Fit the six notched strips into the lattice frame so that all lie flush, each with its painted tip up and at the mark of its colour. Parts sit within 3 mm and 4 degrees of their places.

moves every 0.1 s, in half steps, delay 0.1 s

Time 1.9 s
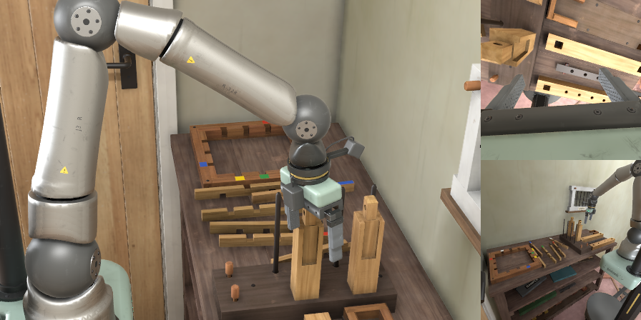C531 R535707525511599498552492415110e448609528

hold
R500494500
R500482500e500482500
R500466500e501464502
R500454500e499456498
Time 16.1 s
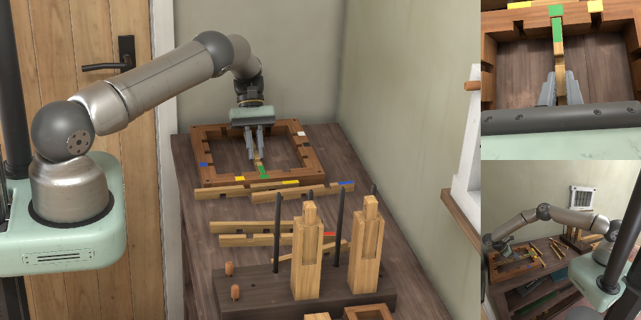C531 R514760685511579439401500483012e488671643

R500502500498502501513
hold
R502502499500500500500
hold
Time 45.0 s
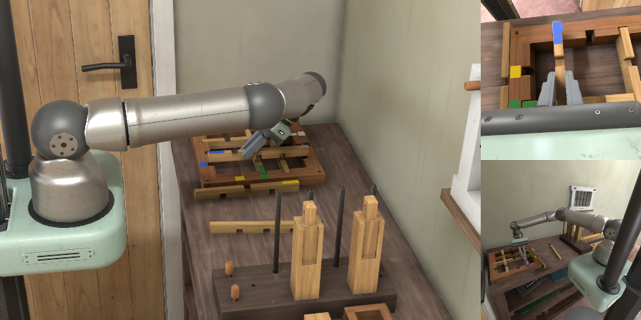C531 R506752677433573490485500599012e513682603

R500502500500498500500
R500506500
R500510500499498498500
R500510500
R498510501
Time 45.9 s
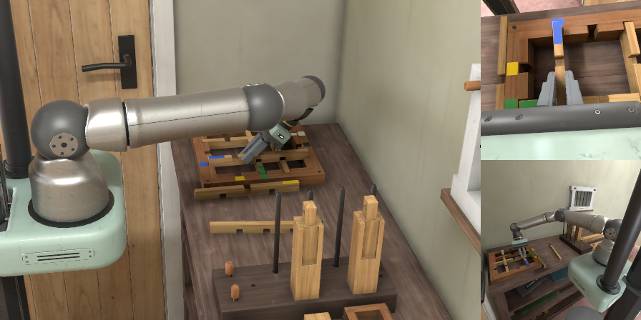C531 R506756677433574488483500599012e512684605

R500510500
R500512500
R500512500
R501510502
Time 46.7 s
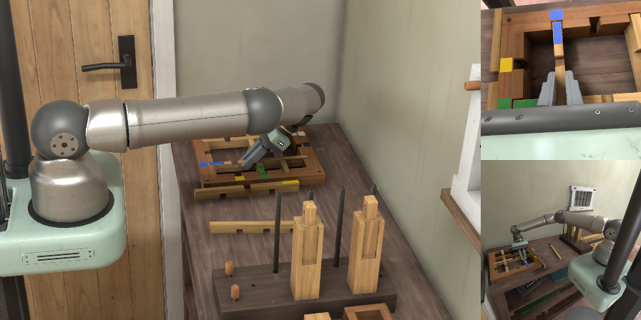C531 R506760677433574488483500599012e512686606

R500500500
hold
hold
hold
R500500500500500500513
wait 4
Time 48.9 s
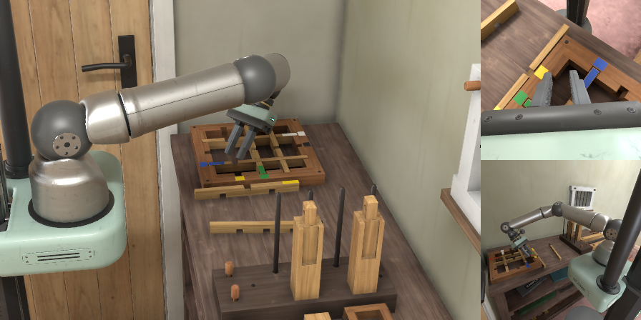C531 R499747665467576445414500551025e507668615

R484502472504430499500e485454516
R485500473504428499500e490464506
R485500476503428500500e491468502
R483500477503430500500e493468498
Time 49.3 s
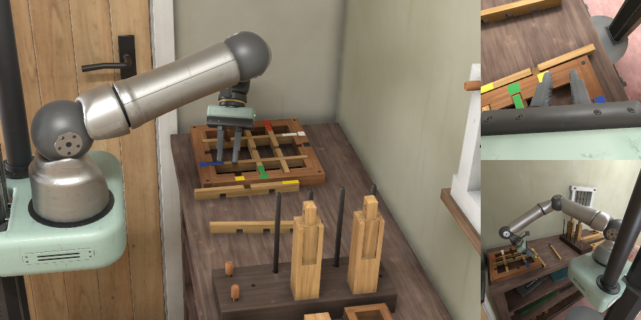C531 R495748659501578438400500498025e505659617

R483500477503430500500e495468491
R483500477503430500500e494468492
R482500481503430500500e495468488
R480500483504430502500e497470484
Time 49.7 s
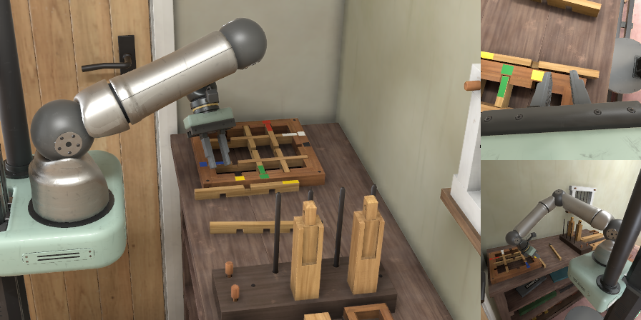C531 R491748654533580449416500446025e503652615

R480500483503430503500e496472485
R480500483503428503500e496470483
R479500484503430503500e498470479
R477500485501430504500e498472476
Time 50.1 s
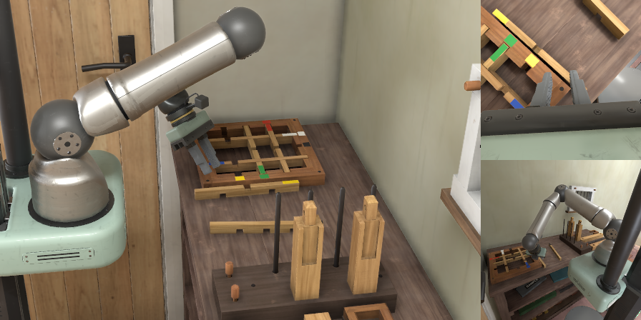C531 R487748650553581475457501410025e503645611

R476504487500430503500e499476474
R476506487500434503500e501480473
R477514488500444503500e506492479
R482520491500458503500e507504486
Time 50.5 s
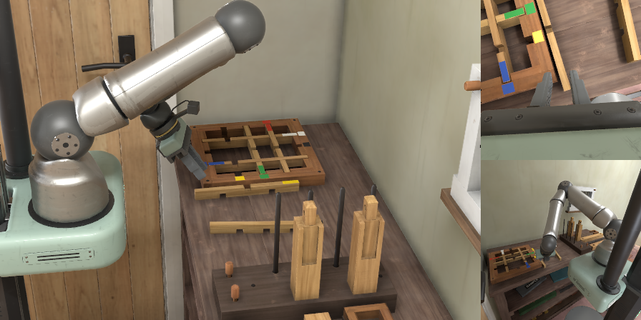C531 R481749648557582503506500400025e503642606

R490520495500476503500
R497514497500490500500
R499508498
hold
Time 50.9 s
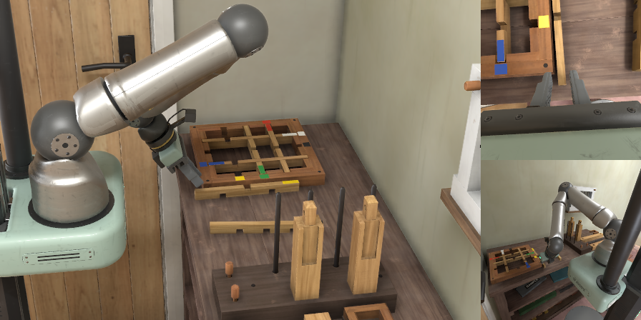C531 R480753647555583510518500402025e504643605

hold
hold
R500512500501500502500
R500526500
R500534500
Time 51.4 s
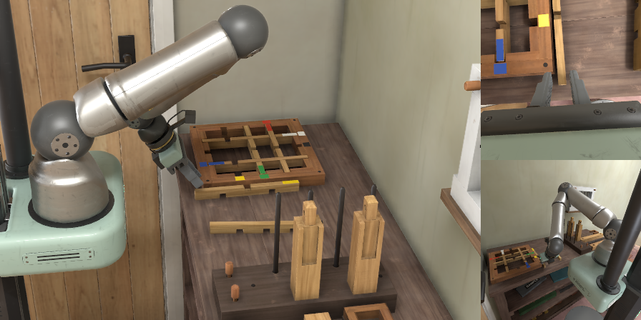C531 R480755647555583510518501402025e505646606

R500534500
R500528500
R503520500
R500510500
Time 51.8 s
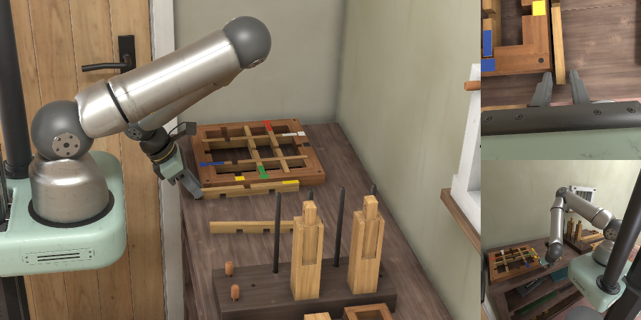C531 R480761647555583510518501402025e506652609

R500502500498500501500
hold
R500500500500500500474
hold
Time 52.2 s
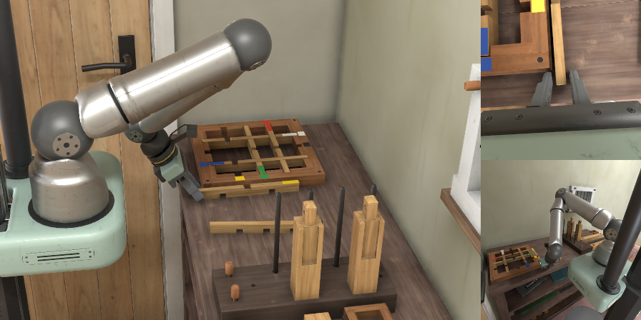C531 R480762647554583510518500402025e506652609

hold
hold
hold
R500500494
R502498487e507502486
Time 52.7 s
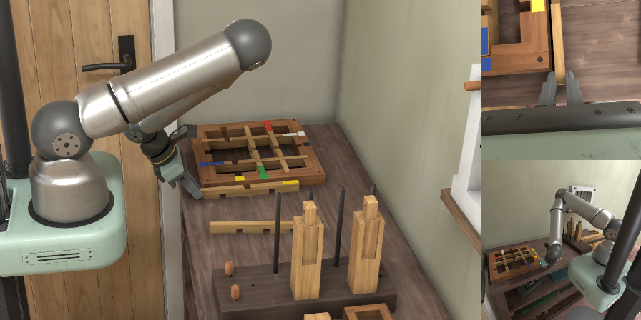C531 R480762646555583510518500402012e506652609

R504498480
R506500479
R506500485
R505500488500500500514
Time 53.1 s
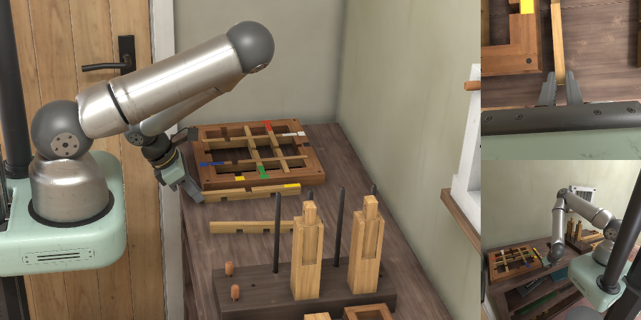C531 R481762642554583510518500402012e507651605

hold
hold
hold
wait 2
R514496501
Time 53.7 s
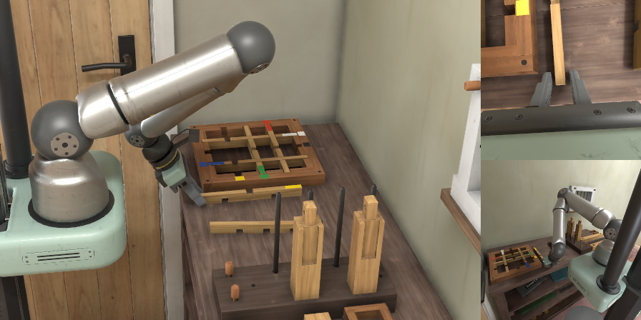C531 R481762642554583510518500402026e507651604

R534492506500500497500
R559490511502500496500
R580490514500500494500e503474458
R594494515500502494500e503480458
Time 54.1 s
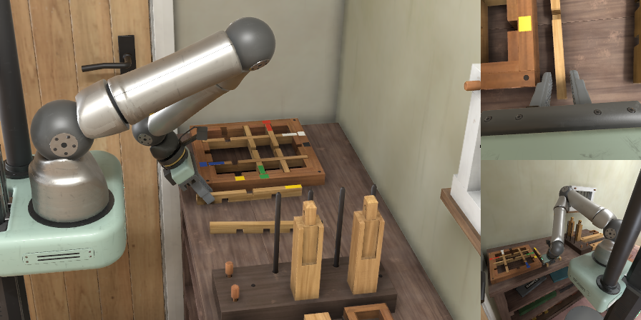C531 R491760643556582511518500402026e507646598

R599498518500500494500e503486463
R592504516500500494500e504494473
R580508514502500496500e504502480
R556510510502500496500e505508490
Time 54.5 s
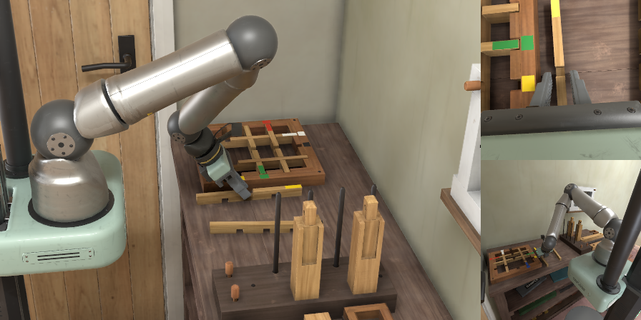C531 R512761647560580510517500401026e508645591

R532508507e505510496
R514506504
hold
hold
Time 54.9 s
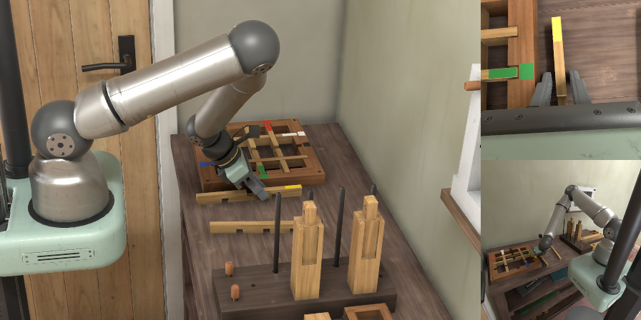C531 R518762648561579511517500401026e509646591

R499500498500500500474
hold
hold
hold
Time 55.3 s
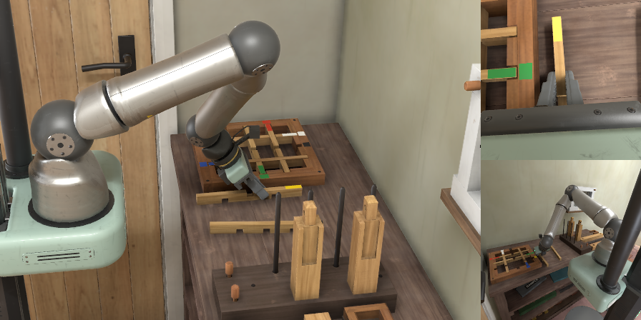C531 R518762648561579511517500401012e509646591

R501496502
R500484500
R500468500
R500452500
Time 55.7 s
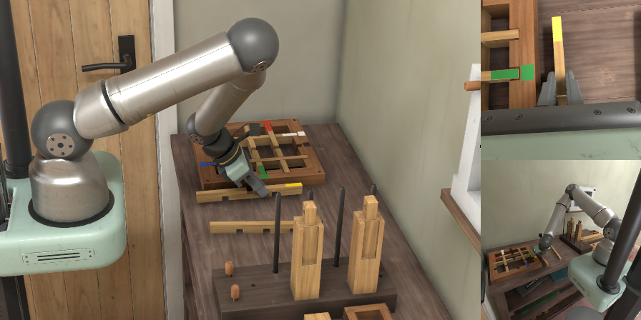C531 R519759648561579511517500401012e507642590

R500444500
R500456500e481462487
R498472501e489480491
R500488500
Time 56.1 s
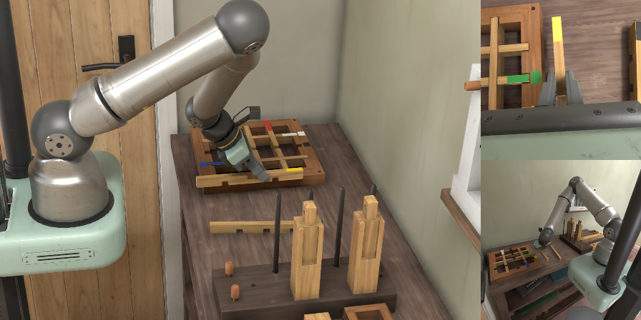C531 R518749648561579511517500401012e503634587

hold
hold
R498500507500508500500
R493500514500520500500
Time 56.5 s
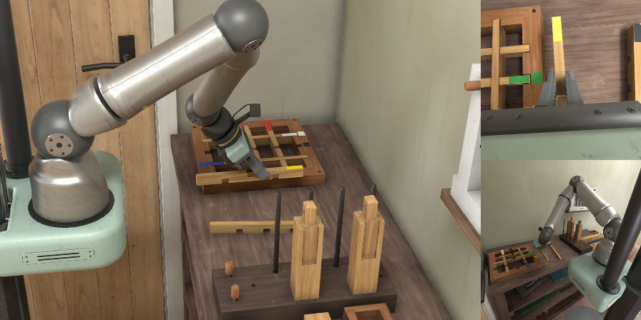C531 R518749648561579509515500401012e503634588

R489500527500536500500
R483500538499552498500
R478500545499564498500e497542586
R473500549500568500500e495550583
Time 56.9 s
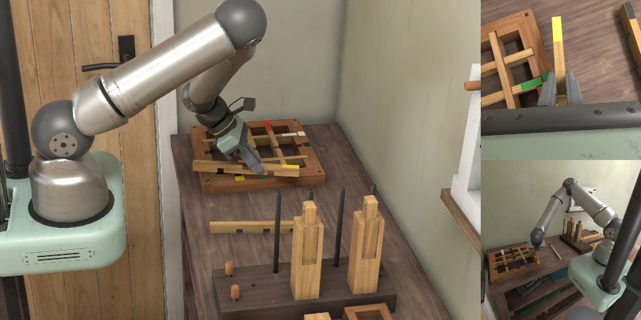C531 R515749656560578486477500403012e503640604

R472500550500570500500e489552583
R469500553500572500500e485552578
R467500554500572500500e483552572
R469500553500570500500e480552566
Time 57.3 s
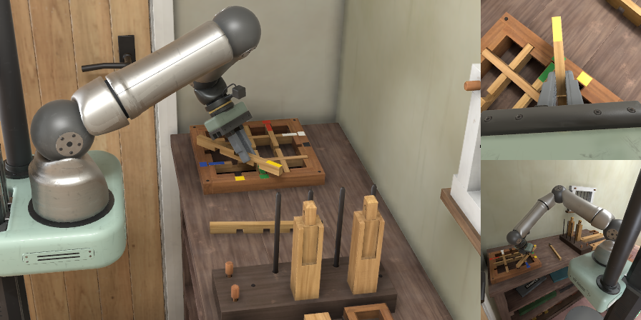C531 R508748668544579456429500429012e500651621

R467502554500568500500e478552561
R469504553500566500500e478556555
R475512545500556500500
R482518534500542500500
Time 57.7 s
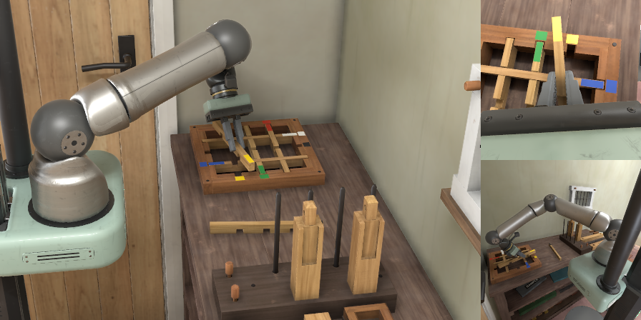C531 R501750679517578440404500472012e495663633

R488516520502524499500
R496512508502510499500
R498506501
hold
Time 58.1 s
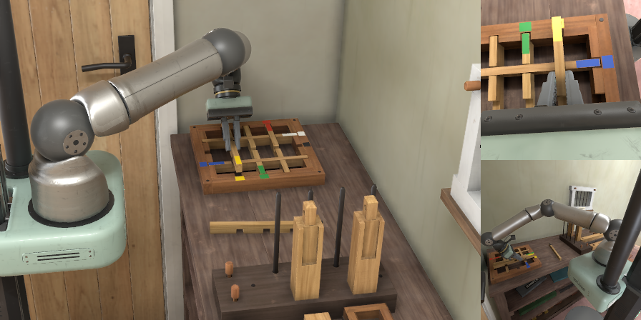C531 R499752682510579439401500483012e493667636

hold
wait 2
R503504500
R503508500
R500510500501500502500
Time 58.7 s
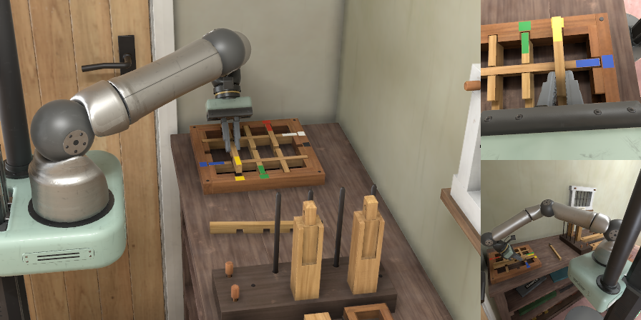C531 R500753682511579439401500483012e493668636

R500510500
R500512500
R500512500
R501512502
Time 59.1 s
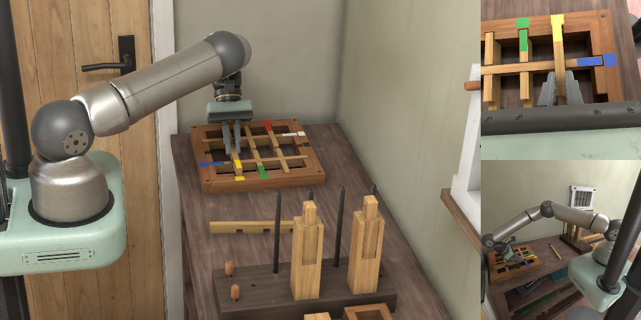C531 R499756682510579439401500483012e493669637

R502510499
R500510500
R500512500
R500512500
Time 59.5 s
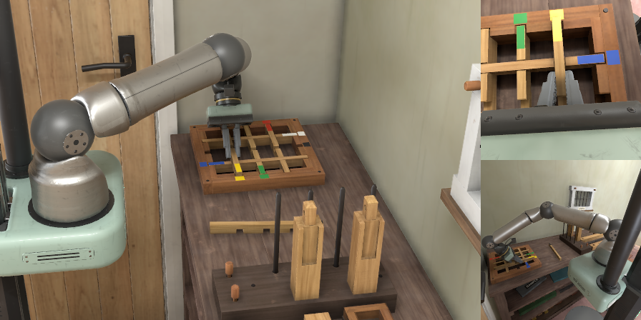C531 R500758682510579440401500483012e493671637

R501512502
R501510502
R500508500
hold
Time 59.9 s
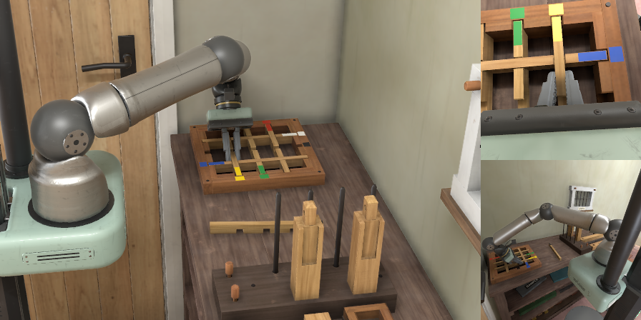C531 R500760682510579439401500483012e493672638

R500500500
hold
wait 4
R500500500500500500514
hold
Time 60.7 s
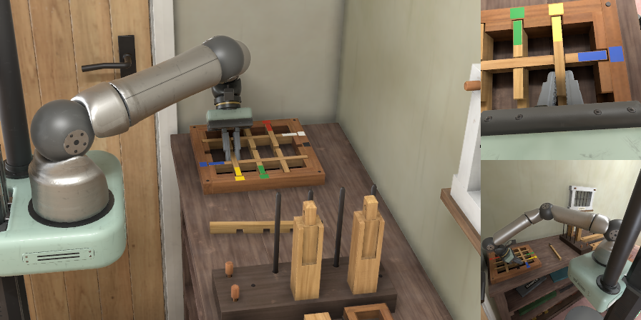C531 R499760682510579439401500483013e493672638

hold
R502500499
hold
R500500500
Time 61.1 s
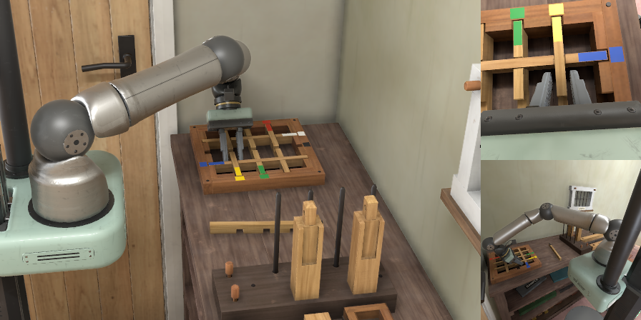C531 R500760682510579439401500483026e493672638

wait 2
R500490500
R500476500
R502458496500498500500
R505442488500494500500
